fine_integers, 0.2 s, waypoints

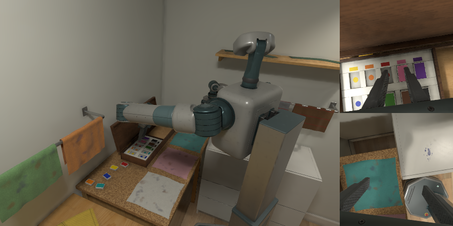R 484 -360 214, 0 0 -100, -99 -14 0, 128. L 713 118 100, 24 12 -96, 43 -90 0, 37. Base. Camera -318 782 910, 66 -60 -44, -65 -75 4
48381,-35994,21449,-23654,20607,-7,12800,71280,11769,10024,-29802,-6661,-3987,3745,0,0,0

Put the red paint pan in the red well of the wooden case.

48362,-35892,21488,-23663,20614,-39,12800,68937,17479,10730,-29875,-6471,-3968,3745,-5,7,-4
